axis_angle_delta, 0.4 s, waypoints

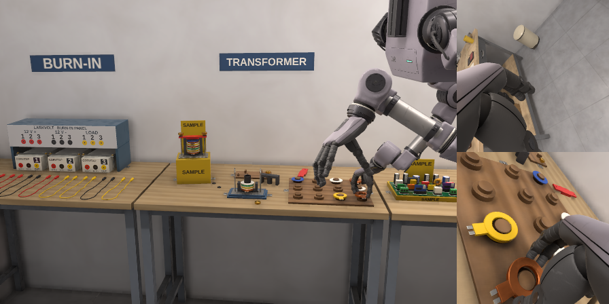R 64 -343 32, 0 0 -100, 48 -88 0, 49, tips 15 13 125, 23 77 126, 5 76 125, -11 40 59, -27 38 54. L 361 395 352, -16 28 -95, -99 -2 16, 96, tips 15 12 123, 26 -105 124, 5 -106 125, -16 -106 122, -40 -102 103. Base. Camera 662 1399 686, -3 -97 -26, -100 3 -2

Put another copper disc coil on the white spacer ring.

right position: 3.4 -0.9 8.5; gripper: 3.4; thumb: 0.1 1.3 -0.1; index: -0.1 -0.6 0.0; middle: 0.0 -0.6 -0.1; ring: 0.0 0.1 -0.2; little: 0.0 0.2 -0.3
left position: 0.0 0.0 0.0; rotation: -0.80 -0.46 -0.39 0.4
base: 0.0 0.0 0.0
